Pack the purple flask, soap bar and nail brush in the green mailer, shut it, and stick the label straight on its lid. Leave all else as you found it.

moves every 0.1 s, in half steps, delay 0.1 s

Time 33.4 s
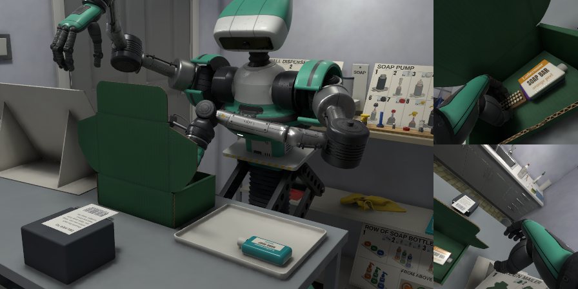C514 R422520505500600506442505419064t515508625i521587625m504587625r488587622l473588610e431517592 L476598486500600500558500582024t514476624i521437625m503436624r488434621l472439609e574561486

R496540493516498494500 L500508502t500499500i500499500m500500501
R495562488525496490500 L498506501t500501500m500499500r500499500l500499500
R495572488530496489500 L498504501t500501500i500498500m500498500r500498500l500498500
R495580486530496489500 L497502503t500501499i500498500m500497500r500497500l500497500
R497580489527496490500 L497502503t500502499i500497500m500496500r500496500l500496500
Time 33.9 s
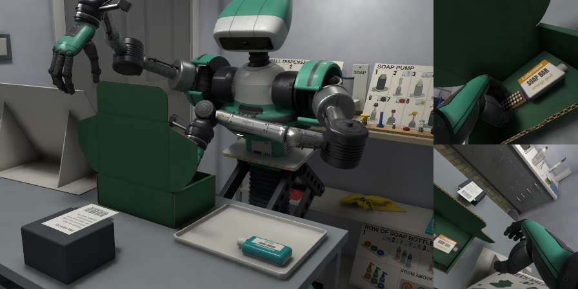C514 R421535503508596527446527420064t515507625i521587625m504587625r488587622l473588610e434520585 L476598487500600500558500582029t514479624i521435625m503435624r487433621l472437609e573561486

R498580493521496491500 L497512503t501507500i500488500m500489501r500491500l501491500
R500576498516498494500 L500522502i500488500l500489500
R501574502511498497500 L500528502t501503501i500493501l500489500
R501574502509498498500 L501534502i500497501l500492500
R498570500507500498500 L501536502m501498500
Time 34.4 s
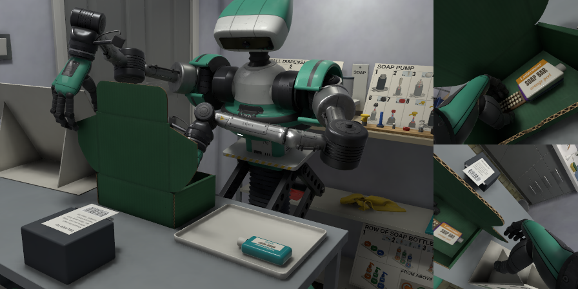C514 R422555504512591541450541424064t515507625i521587625m504587625r488587622l473588610e434528582 L476599487499600500558500582042t513481624i521424625m503424625r487424621l473422610e573562487

R499560498505500497500 L502538500t502503501i500498500m501499500
R506536508504500499500 Lt503504501
R517516523504502501500
R524504529503502503500 Lt504504501i501498500
R524504529505504503500
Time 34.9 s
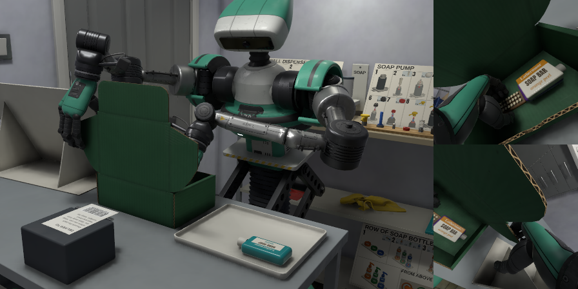C514 R425563508512589544449543426065t515507625i521588625m504587625r488587622l473588610e430532586 L476599487499600501558500582043t513482624i521424625m504424625r487424621l473421610e573562487

R527506525507506504500e490486522 Lt504504502
R528506519506508501500i500497500e494478517 Lt505504502m499500501
R526504513501516496500e495482513 Lt505505502i500497501
R523504506498524491500i500495500e495492513 Lm499499501e502506500
R522502501492530490500i500494501 Li500498501
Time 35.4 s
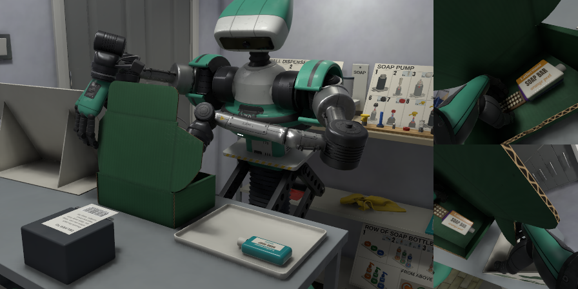C514 R433564514518588544441545433066t515507625i521590625m504587625r488587622l473588610e428530591 L475599487500600501558499581043t513482624i521424625m504424625r487424621l473421610e573561486

R523500498490532489500 Lt506505501
R524500496489532487500i500493501 Lt506505501
R527500492485530486500i500493500 Lt507506501m500498501
R532500489479526486500i500493500
R532500487475520485500
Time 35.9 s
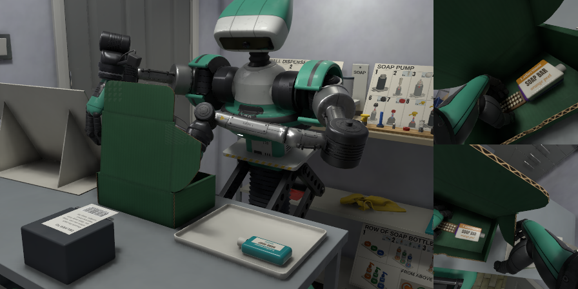C514 R441563512536590524429544445064t515507625i521587626m504587625r488587622l473588610e425532595 L475599487499600501558500581043t514482624i521424626m504424625r487424621l473421610e573561486

R531502483472516487500 Lt507506501
R529506483472516487500
R523504481476512488500 Lt508507501m500497501
R516504483482508489500i501497499
R507502487i501498499 L501538502
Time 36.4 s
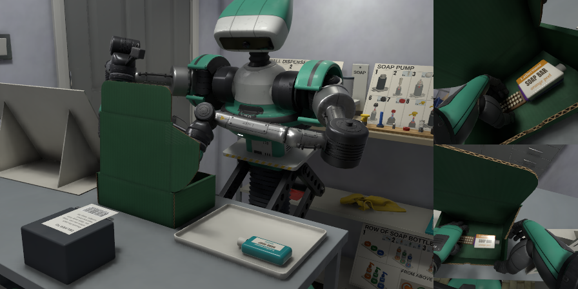C514 R448563508547588499426539445063t515507625i520583625m504587625r488587622l473588610e423536601 L476599487499600501558500581043t514482624i521424626m504424625r487424621l473421610e573561486

Ri501500500 Lt508507501i499497500
R497504495500500500500i501501500 Lt509507501
hold
Ri501501500 Lt509508501
R497504497i501502501 Lt509511501i500495500m500493501r500496500l500497500
R495506505498494508500 Lt510518500i500488499m500486500r500491500l500493500
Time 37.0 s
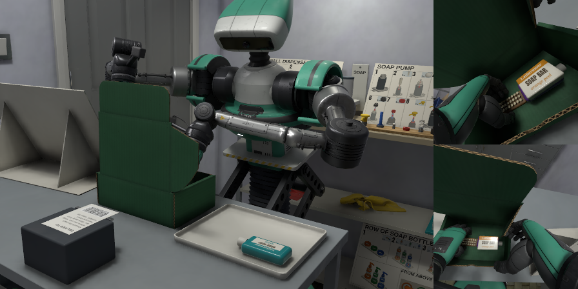C514 R449564508548588498426539445063t515507625i521584625m504587625r488587622l473588609e422536602 L476599487500600501558500581043t514482624i521423625m504424625r487423621l473421610e573561486

R492508515494490515500i501502500 L501536502t510522499i500485499m500483500r500490500l500493500
R490510522491486518500i500502500 L501534504t509523499m500484500
R492510525491484518500 L502528509t509524499i500500501m500488500l500497500
R491510527491484520500 L501502511500500500500t507522499i500504501
R495510528489484520500 L501472511501500502500t502513500m500498501
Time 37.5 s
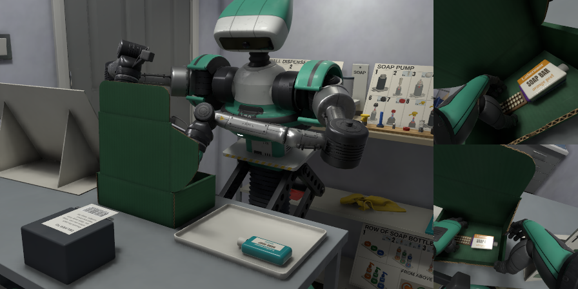C514 R447566513535594496427525436065t515507625i521587626m504587625r488587622l473588609e420537610 L476599486500600501558499582071t520495625i521409625m504408624r487413621l473411609e573561486

R503508530485484517500 L500430506500498506500t494493500i500503500m500502501
R511506530483482512500 L501400504502498507500t493481501i500503500m500506500
R522506528482482508500 L505390505502498507500t496479500i500505500m500506500e494456492
R528508521483484504500 L511394499504500507500t498500500i500501500m500503500e502456492
R528508511487488503500 L536406480508500510500t499504500m500503500e537466493
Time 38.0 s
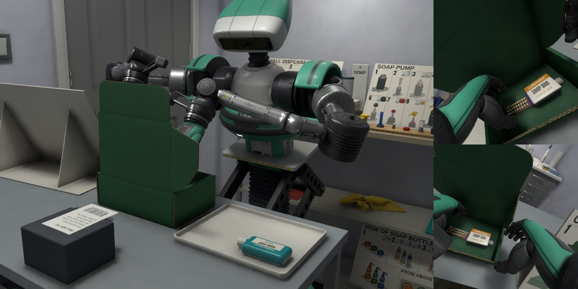C514 R449567520525596486436506423065t515507625i521587626m504587625r488587622l472589609e419540623 L476579488495600503557500582058t516487625i521416625m504411625r487413621l473411609e573553485

R527508500491492502500 L562420460511500513500i500498500
R525506492497494503500 L583432447512500517500m500501500
R522506487501496504500 L591440442514500518500
R518504484503498505500 L590448438516500520500
R515504483505498505500 L584454434517500523500
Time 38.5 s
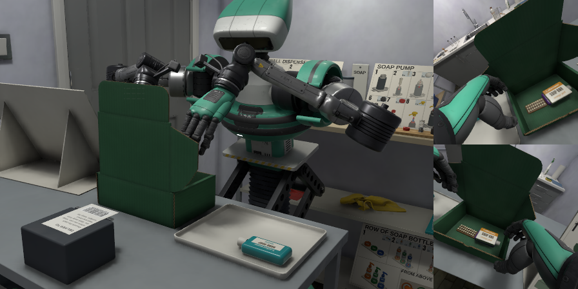C514 R455569519523596483441500419065t515507625i521587626m504587625r488587622l472589609e419541620 L493559477481597513557500582064t515493625i521414625m504413625r487413621l473411609e597550486

R515504483505498505500 L568462426517500523500
R516504483505498505500 L544466424514500520500e549492516
R516504483504498507500 L494464435503500503500e476486490
R515504483504498507500 L450460451491500485500
R513504483505500505500 L434464467485500478500
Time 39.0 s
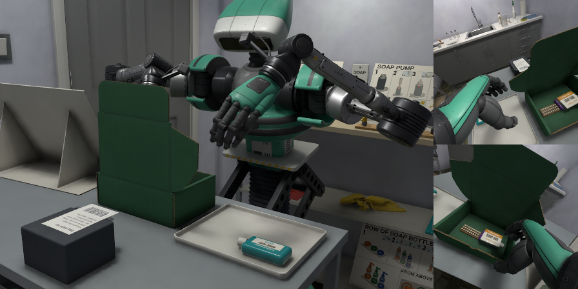C514 R459570515517598488443500418065t515507625i521587626m504587625r488587622l472589609e420540612 L503549460469593522557499582064t515493625i521414625m504413625r487413621l473411609e600547486

R512504484503500505500 L445474480486500480500
R511502490 L471486491490498489500
L492494498
hold
hold
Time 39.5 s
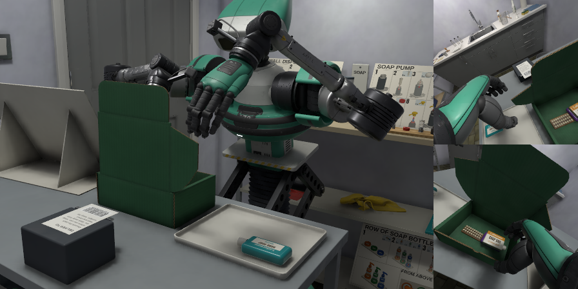C514 R461570512515598489443500418065t515507625i521587626m504587625r488587622l472589609e421539607 L494545455480597514557499582064t515493625i521414625m504413625r487413621l473411609e589543484

hold
hold
R496506476505498505500t500493500i500506500m500506500r500506500l500506498
R492516451509498513500t500490500i500509500m500510500r500509500l500507497
R489532437513500516500m500508500r500508500l500508497
